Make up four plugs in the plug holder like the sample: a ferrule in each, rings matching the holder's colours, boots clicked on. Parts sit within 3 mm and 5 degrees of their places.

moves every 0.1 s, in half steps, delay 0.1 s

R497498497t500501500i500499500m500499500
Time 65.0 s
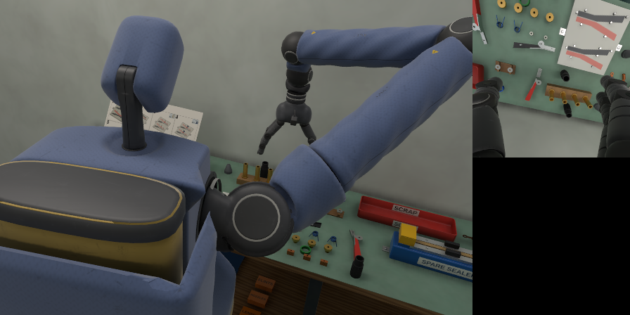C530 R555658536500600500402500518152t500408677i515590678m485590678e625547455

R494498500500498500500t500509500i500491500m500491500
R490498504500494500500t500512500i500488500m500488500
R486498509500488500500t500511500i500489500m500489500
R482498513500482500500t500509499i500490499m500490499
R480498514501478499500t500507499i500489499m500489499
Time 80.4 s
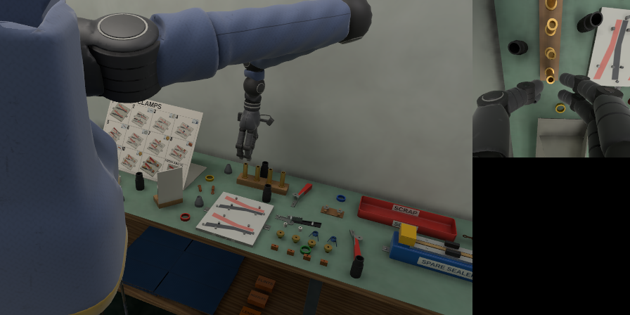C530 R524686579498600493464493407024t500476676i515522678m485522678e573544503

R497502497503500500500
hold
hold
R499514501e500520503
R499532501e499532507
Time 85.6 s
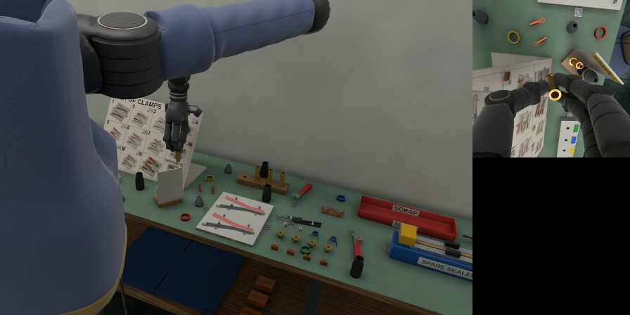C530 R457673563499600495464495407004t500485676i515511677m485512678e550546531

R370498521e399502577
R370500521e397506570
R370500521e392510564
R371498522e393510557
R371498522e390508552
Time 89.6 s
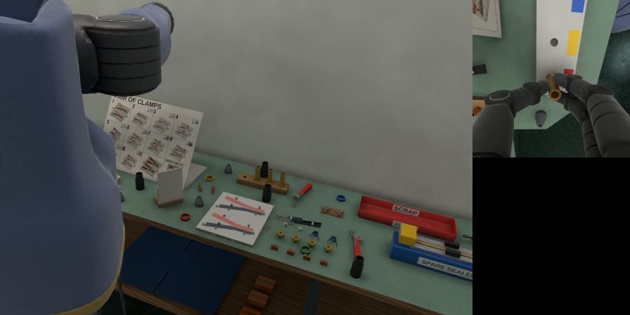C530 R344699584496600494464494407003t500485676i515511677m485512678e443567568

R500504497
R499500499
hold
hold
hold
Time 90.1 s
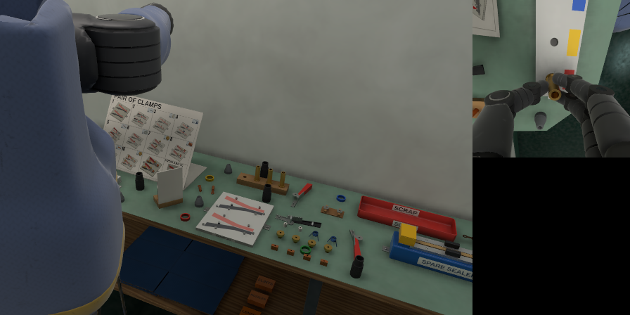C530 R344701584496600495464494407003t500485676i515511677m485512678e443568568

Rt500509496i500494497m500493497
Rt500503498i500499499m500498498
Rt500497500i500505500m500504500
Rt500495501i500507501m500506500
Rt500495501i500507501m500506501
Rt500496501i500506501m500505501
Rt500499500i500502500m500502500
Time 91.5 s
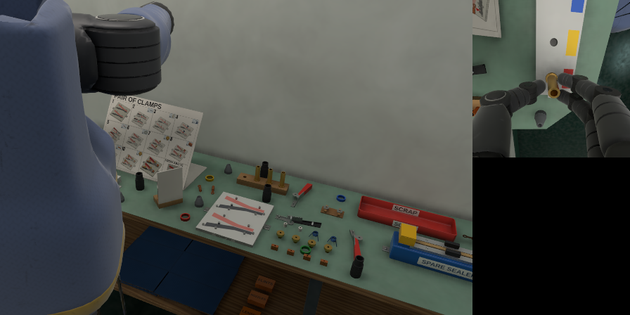C530 R344698584496600495464494407019t500478677i515520678m485520678e443567568

R508444494
R528452491
R552466484499498501500
R585476477e583478504
R609480472499498499500
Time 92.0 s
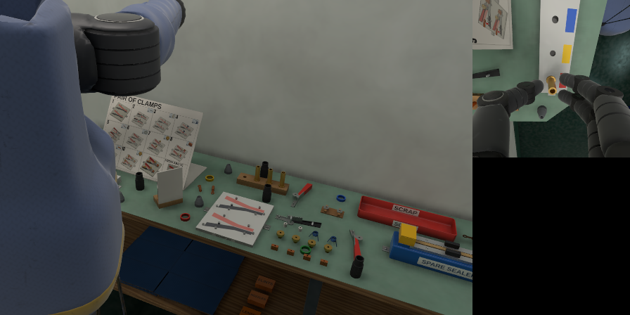C530 R352686582496600495465494407024t500476677i515522678m485523678e453559569

R621482468499498499500
R626484467499498499500
R624482468499496499500e620484481
R623482467e617478475
R623482467499496499500e619480468
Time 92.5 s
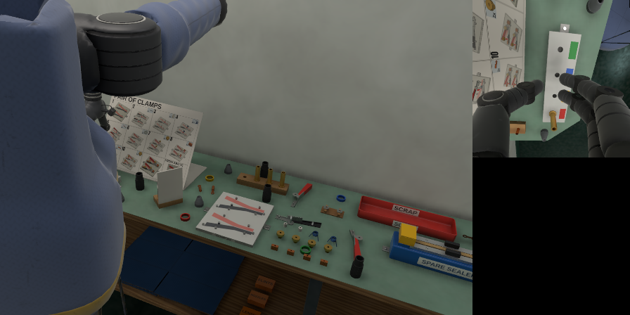C530 R385682574496600495467494406024t500476677i515522678m485523678e484553566

R623482469499496499500e620484461
R626484467499496499500e618490454
R624482468499496499500e616488448
R624480471499496499500e617484441
R623484469497496497500e610490437
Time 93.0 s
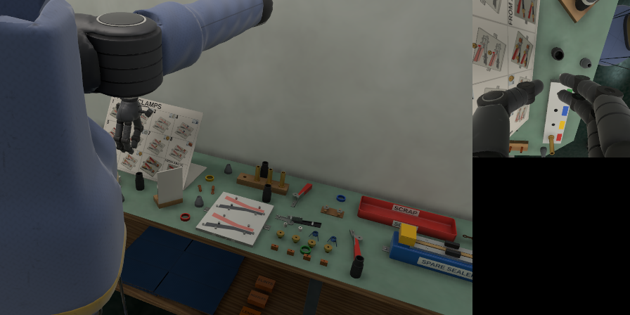C530 R420677566496600495470494405024t500476677i515522678m485523678e517548554

R626484472500496497500e610492428
R624482476500496497500e607492423
R627482482499496499500e607492414
R626482486499496499500e600498410
R627482491500496497500e595500406
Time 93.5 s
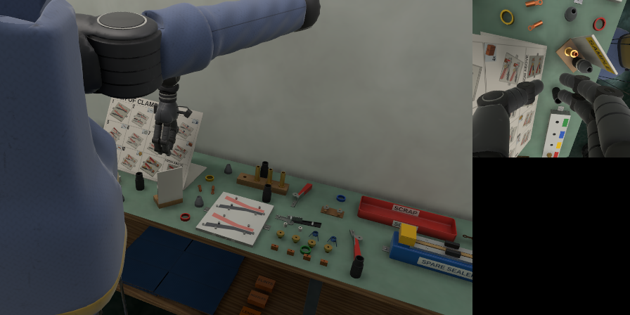C530 R455673560497600495474494404024t500476677i515522678m485523678e547545534

R627482496500496497500e588500405
R627480505e580500405
R626482512500496497500e569504410
R625484519e559508418
R623482529500498497500e545508429
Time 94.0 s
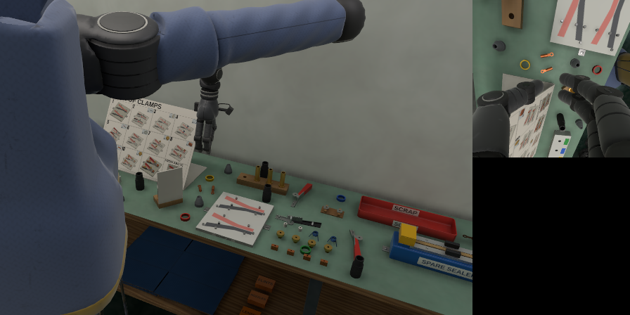C530 R489669561497600495478494403024t500476677i515522678m485523678e571545508

R625486536500498497500e538506439
R619492539500496497500
R613504539
R601524535
R584538529501498499500
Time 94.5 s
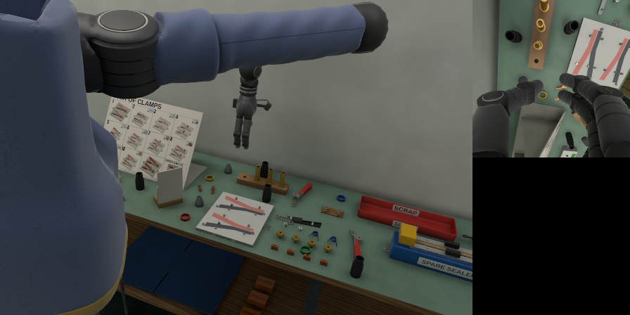C530 R522669571498600494480493402024t500476677i515522678m485523678e580547492

R561550521
R540562514
R521566507503500497500e490510518
R509556503
R500538500
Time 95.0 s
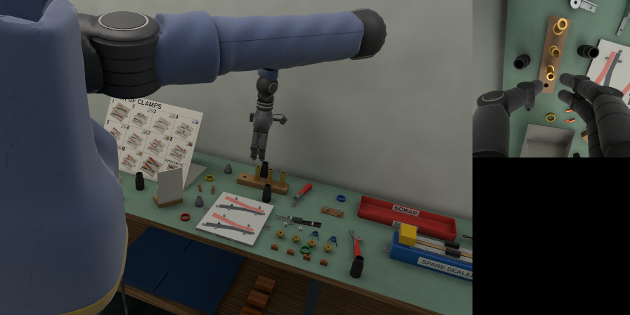C530 R535685576498600494481494402024t500476677i515522678m485523678e580551493

R497518497
hold
hold
hold
hold
hold
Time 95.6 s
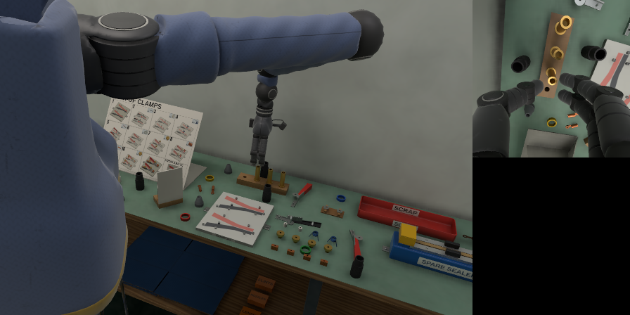C530 R535688576498600494481494402024t500476677i515522678m485523678e579552494

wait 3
R497512500e494516509
R497530500
R499542499
R500542497e493528513
R499536496
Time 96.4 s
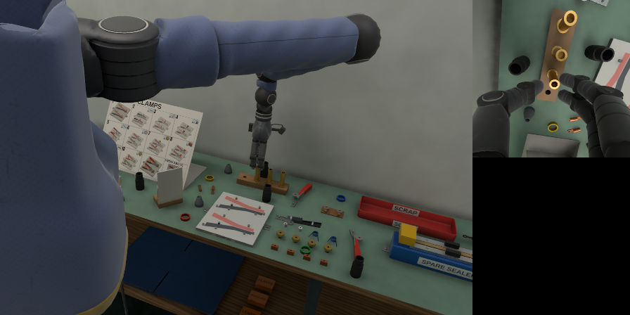C530 R535695577498600494480494402024t500476677i515522678m485523678e578555496

R499524496
R497508497
hold
hold
hold
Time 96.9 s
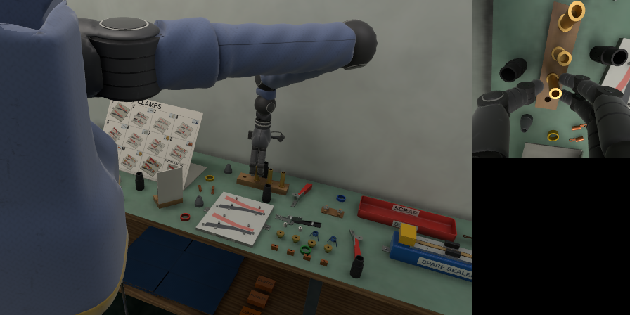C530 R535701576498600494481494402024t500476677i515522678m485523678e578559497

R499498499t500504500i500496500m500495500
Rt500505500i500495500m500494500
Rt500505500i500495500
Rt500505500i500495500m500494500
Rt500505500i500495500m500494500
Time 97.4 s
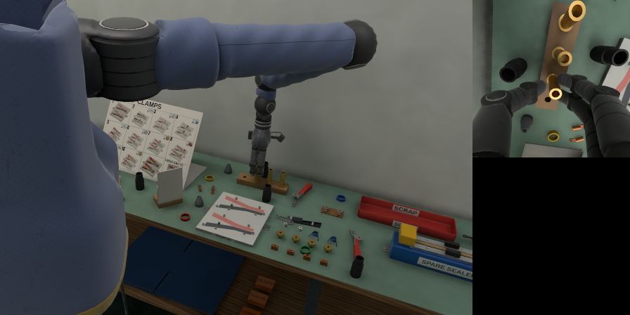C530 R535701576498600494481494402014t500481677i515518678m485517678e578559497

Rt500505500i500495500m500494500
Rt500505500i500494500m500494500
Rt500502499i500498499m500497499
Rt500506497i500495497m500495497
Rt500510495i500492496m500492496
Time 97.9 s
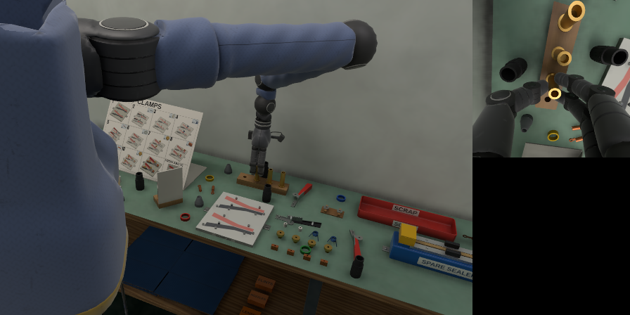C530 R535701576498600495481494402006t500484677i515514679m485512679e578559497

R499494499t500511495m500492496
R499482499t500511495i500491497m500492497
R497468497
R497462497
R497464497
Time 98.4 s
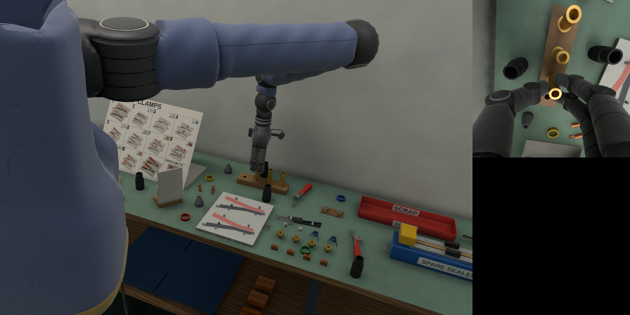C530 R535697576498600495480494402003t500486676i515513678m485510678e578558496

R497476497
hold
hold
hold
hold
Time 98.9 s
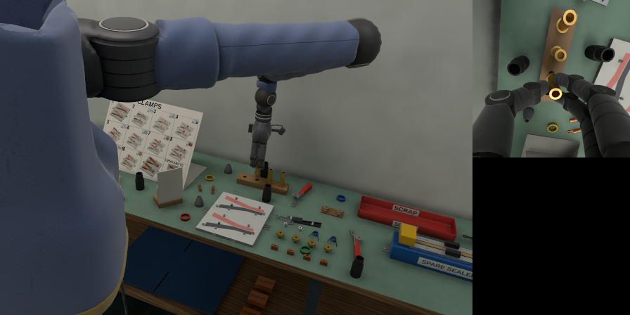C530 R535694576498600495481494402003t500486676i515513678m485510678e579557494

hold
hold
R500496497
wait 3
R496472496
R491448494
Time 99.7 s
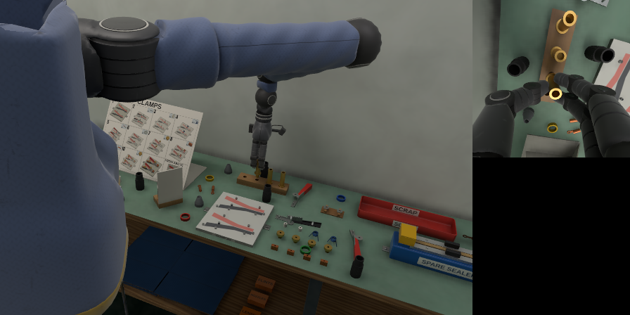C530 R535694576498600495481494402003t500486676i515513678m485510678e579557494

R482424493
R466410492
R448412485e496478501
R428422479499502499500e496478510
R406440475e487484524
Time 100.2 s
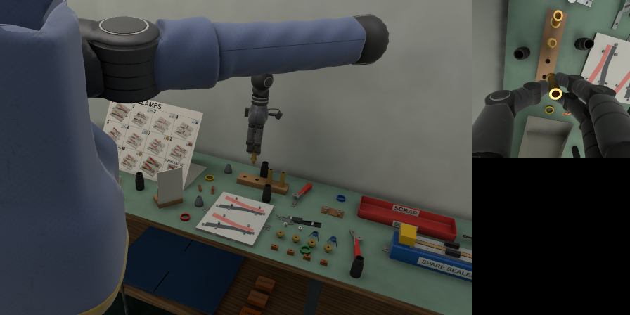C530 R528675574499600495481495402003t500486676i515513678m485510678e581553490

R391456471497502500500e479486538
R381476467497504500500e472492548
R374488466499504501500e469488554
R372498464499504501500
R368504466
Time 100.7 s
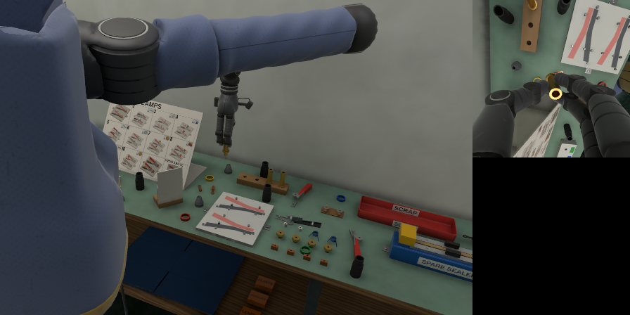C530 R500666567500600495478495403003t500486676i515513678m485510678e575549500

R371514468499504501500i500490496m500494498e444502577
R371512474499504501500e437500581
R370510481499504501500e431502584
R368510485499504501500e424506585
R370512490499504501500e413510586
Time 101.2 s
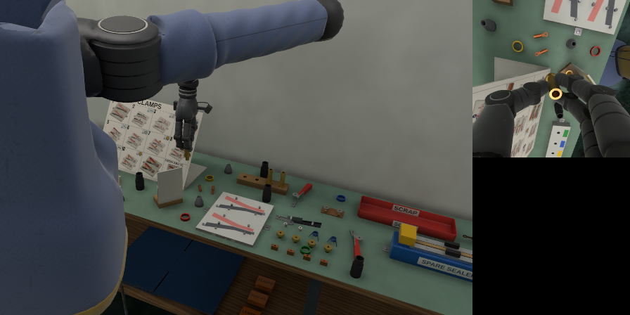C530 R465669559499600494474494404003t500486676i515513678m485510678e558548523

R368512497499504501500e406512584
R368512502499504501500e404512580
R371512508500506503500e399512571
R373510515e393512566
R371510519501504501500e389520562
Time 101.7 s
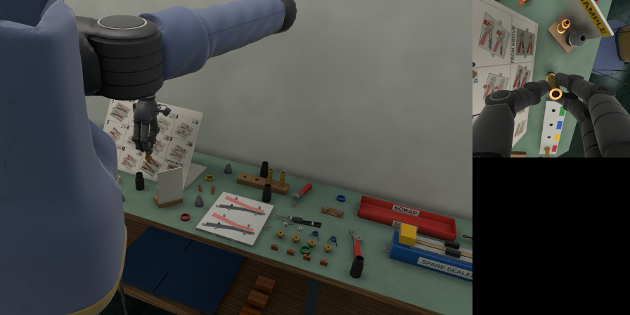C530 R431674559499600493470493405003t500486676i515513678m485510678e531550547

R371510525500504500500e384520557
R373512529500504500500e387516552
R374510533501504501500e390516543
R377512533501504501500e391522536
R376512535e386522531
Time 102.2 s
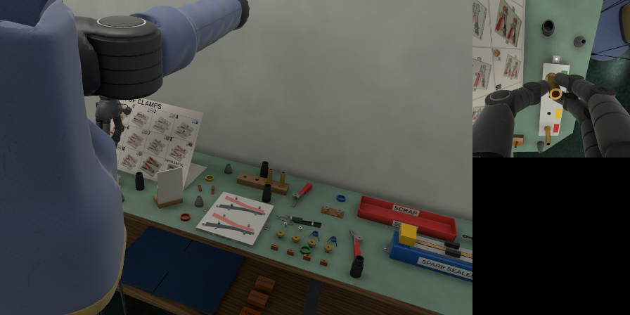C530 R396678567499600492466492406003t500486676i515513678m485510678e498554562

R377516533501502501500e384520526
R389522531501502501500e396524521
R407530526501502501500e411532511
R432536520e434528505
R458542512e453530502
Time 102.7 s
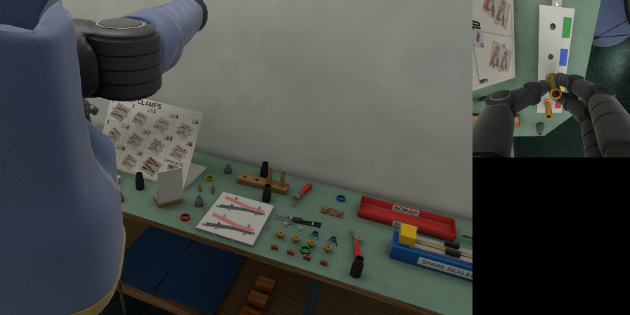C530 R365684576498600492464492407003t500486676i515513678m485510678e467560568

R480540506
R494532500
R501518499
hold
R499496499
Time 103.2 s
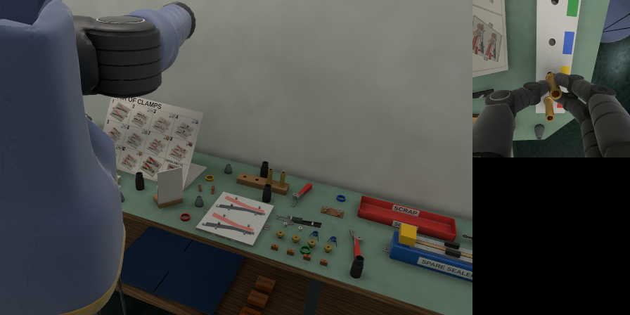C530 R360694577498600492464492407003t500486676i515513678m485510678e460566568

hold
hold
R499502499501502501500
R499508499500502503500
R500510497
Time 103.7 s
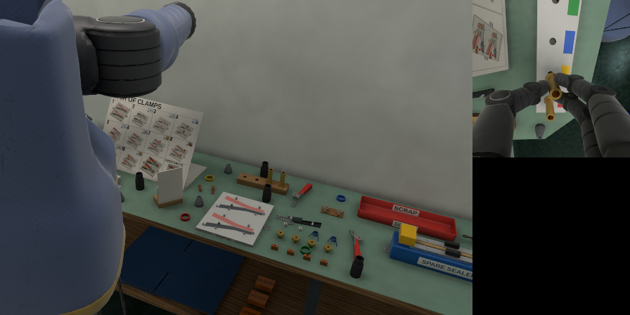C530 R359694578497600493464492407003t500486676i515513678m485510678e461566568

R500508497
R499506499
R499508499
R500510497
R500510497
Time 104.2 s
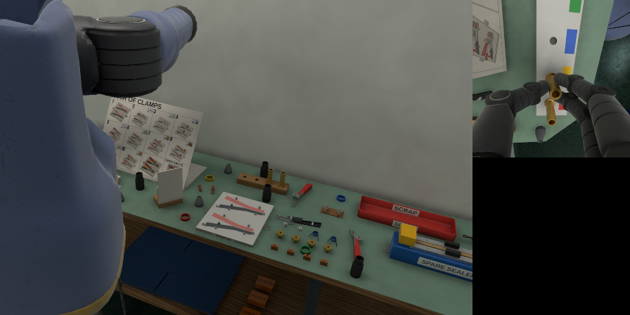C530 R359697578496600492464491407003t500486676i515513678m485510678e461569568

R499508499
R497508497
R497506497
R500504497
R500502497
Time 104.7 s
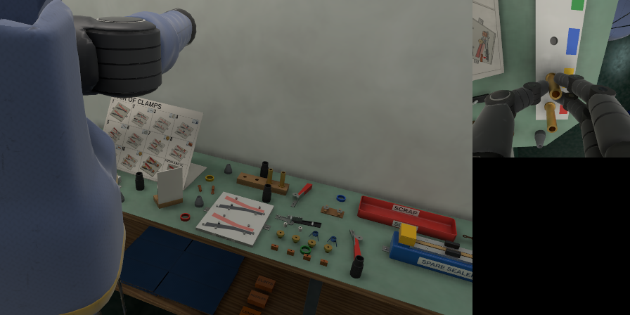C530 R359700578496600492464491407003t500486676i515513678m485510678e461571568

hold
hold
Rt500505498i500495498m500497499
Rt500499500i500499500m500499500
Rt500498500i500502500m500502500
Rt500497500i500503500m500503500
